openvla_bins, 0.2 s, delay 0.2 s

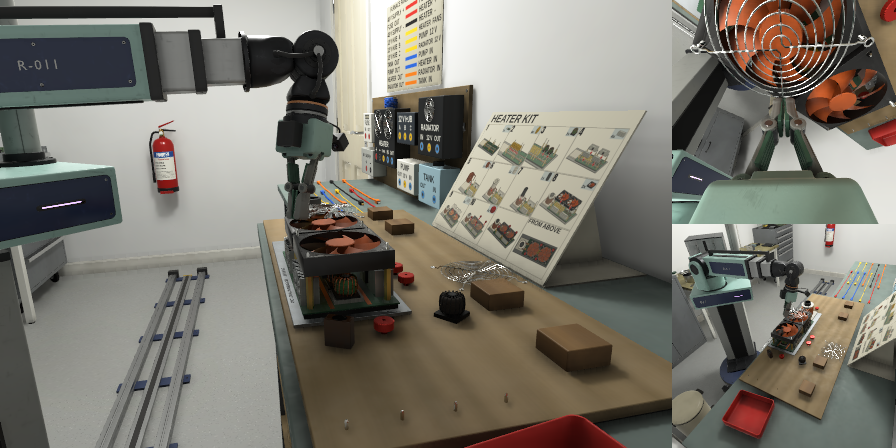R -58 -21 694, -9 99 4, 84 10 -53, 0. Base. Camera 276, -3 -97 -24

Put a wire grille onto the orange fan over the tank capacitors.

128 132 129 128 128 128 0 128 128 128
